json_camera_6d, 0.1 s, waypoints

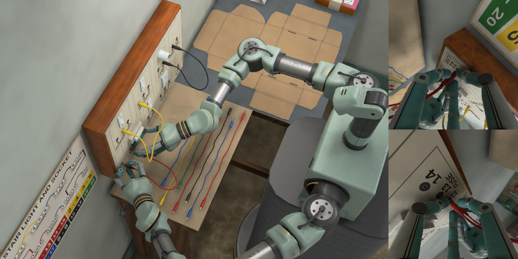R -185 66 1637, -92 39 9, 36 91 -21, 20, tips 0 -17 146, 15 9 146, -16 10 147. L -214 123 1605, -39 -59 71, -91 11 -40, 13, tips 0 16 147, 13 -5 144, -13 -6 144. Base. Camera 1660, 0 -49 -87
{"right": {"position": [-0.185, 0.066, 1.637], "rotation": [0.158, 0.159, 0.975, 0.364, 0.908, -0.207], "gripper": 0.020, "thumb": [0.000, -0.017, 0.146], "index": [0.015, 0.009, 0.146], "middle": [-0.016, 0.010, 0.147]}, "left": {"position": [-0.214, 0.123, 1.605], "rotation": [-0.160, 0.797, 0.582, -0.908, 0.113, -0.404], "gripper": 0.013, "thumb": [0.000, 0.016, 0.147], "index": [0.013, -0.005, 0.144], "middle": [-0.013, -0.006, 0.144]}, "base": [0.000, 0.000, 0.000]}

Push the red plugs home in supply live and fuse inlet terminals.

{"right": {"position": [-0.181, 0.070, 1.637], "rotation": [0.153, 0.155, 0.976, 0.225, 0.956, -0.187], "gripper": 0.023, "thumb": [0.000, -0.022, 0.148], "index": [0.015, 0.009, 0.146], "middle": [-0.016, 0.009, 0.147]}, "left": {"position": [-0.207, 0.124, 1.607], "rotation": [-0.173, 0.792, 0.586, -0.839, 0.193, -0.508], "gripper": 0.013, "thumb": [0.000, 0.016, 0.147], "index": [0.012, -0.005, 0.144], "middle": [-0.012, -0.005, 0.144]}, "base": [0.000, 0.000, 0.000]}
